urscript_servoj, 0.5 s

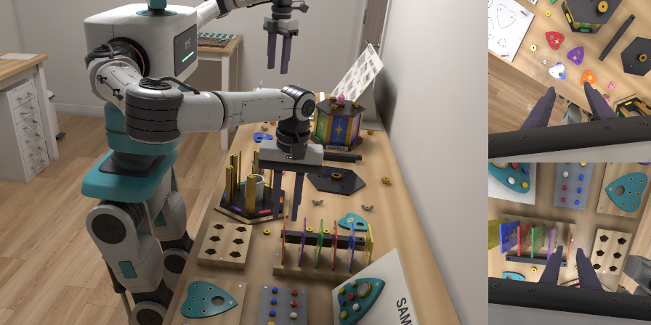R joints 97 56 -102 106 -88 82 -42, 445 -275 140, 0 0 -100, -100 -3 0, 29. L joints 133 80 -112 115 -74 105 -100, 350 390 287, -1 0 -100, 69 -72 0, 61. Torso joints 395. Base. Camera 471 -1092 683, -13 88 -46, 99 17 4
servoj([1.6904, 0.9846, -1.7877, 1.8559, -1.5357, 1.4397, -0.7396]) # right
rq_move(198) # right
servoj([2.3265, 1.4011, -1.9635, 2.0147, -1.2999, 1.8399, -1.7484]) # left
rq_move(134) # left
set_torso([0.395])
set_base([0.000, 0.000, 0.0000])

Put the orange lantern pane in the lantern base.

servoj([1.6277, 0.9713, -1.8100, 1.8344, -1.5910, 1.3784, -0.7390]) # right
rq_move(216) # right
set_base([0.000, 0.000, -0.0001])
